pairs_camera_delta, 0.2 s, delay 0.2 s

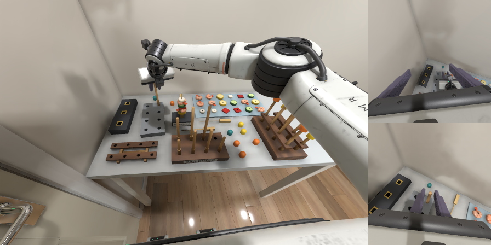R -143 -173 605, -27 9 96, 91 -30 28, 29. L -216 -340 281, -30 20 93, 85 -38 36, 128. Camera 460, 0 -68 -74

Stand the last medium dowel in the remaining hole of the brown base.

R: position x=+1 y=+0 z=+0 grip=-29 | L: position x=+0 y=+0 z=+0
